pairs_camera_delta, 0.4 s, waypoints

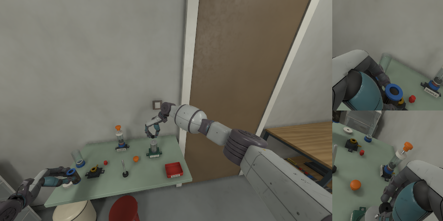R -100 186 831, 0 91 42, -97 -10 21, 19, tips 21 37 153, 33 77 154, 9 76 154. L -504 341 581, 47 32 82, 79 27 -55, 28, tips 21 -31 154, 30 -82 154, 6 -78 154. Camera 708, 0 -91 -42

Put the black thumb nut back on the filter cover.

R: position x=+0 y=+10 z=+5 rotation rx=-0.2 ry=+0.2 rz=-0.1 grip=-15 thumb thumb_x=+0 thumb_y=+13 thumb_z=-3 index index_x=-1 index_y=-5 index_z=-2 middle middle_x=+0 middle_y=-7 middle_z=-3 | L: position x=+0 y=+1 z=+0 rotation rx=-0.1 ry=+0.1 rz=+0.0 grip=-15 thumb thumb_x=+3 thumb_y=-15 thumb_z=-3 index index_x=-1 index_y=+10 index_z=-3 middle middle_x=+0 middle_y=+4 middle_z=-1
